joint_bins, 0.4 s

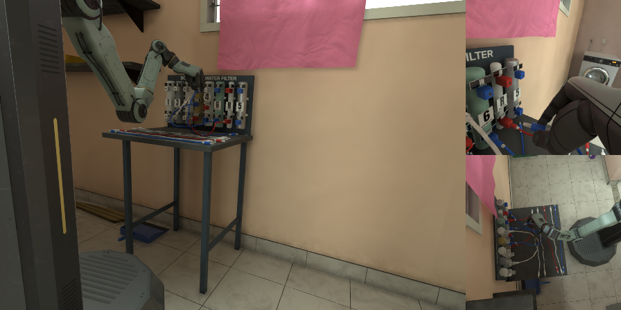R joints 0 33 117 -51 -109 66, 661 -157 955, 50 -17 -85, -5 -98 17, 0, tips 20 43 148, 22 69 150, 8 54 76, -13 52 67. Torso joints 449. Base. Camera -565 -648 887, 95 23 -20, 24 -97 5

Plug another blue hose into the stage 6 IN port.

134 157 70 125 144 161 1 128 128 128 128 128 128 128 128 128 128 128 128 128 128 128 128
